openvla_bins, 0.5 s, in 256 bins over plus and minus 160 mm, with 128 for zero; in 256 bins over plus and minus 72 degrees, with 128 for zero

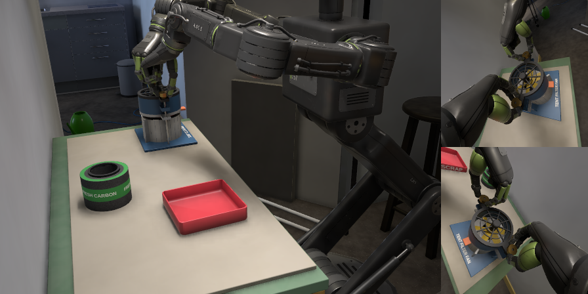R -203 -203 1356, 5 92 38, -64 33 -69, 18, tips 16 30 124, 23 63 125, 6 62 125, -10 40 63, -21 39 56. L -150 -149 1215, 5 92 38, 81 19 -55, 18, tips 15 -31 124, 24 -63 125, 6 -65 125, -10 -40 60, -21 -40 54. Base. Camera 486, -4 -92 -38

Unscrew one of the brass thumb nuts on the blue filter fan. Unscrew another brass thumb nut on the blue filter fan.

128 128 128 123 40 92 8 128 128 128 128 128 128 128 128 128 128 129 124 128 129 125 128 128 128 124 41 92 8 128 128 128 128 128 128 128 128 128 128 127 127 128 128 127 128 128 128
